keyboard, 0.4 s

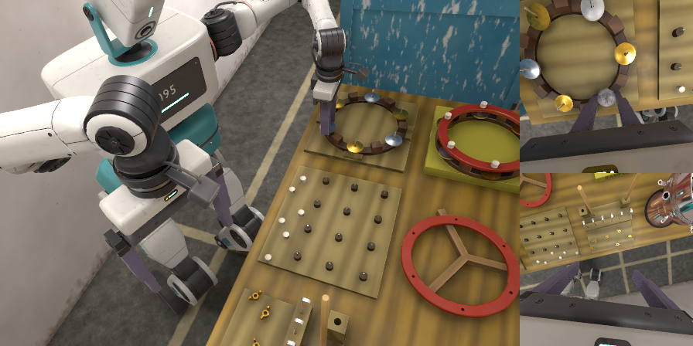R -157 502 287, 0 100 0, -69 0 -72, 128. L 107 784 821, 0 100 0, -38 0 -93, 43. Base. Camera 820, -8 76 64, 99 11 0

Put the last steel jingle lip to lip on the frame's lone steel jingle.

L> f1 x3
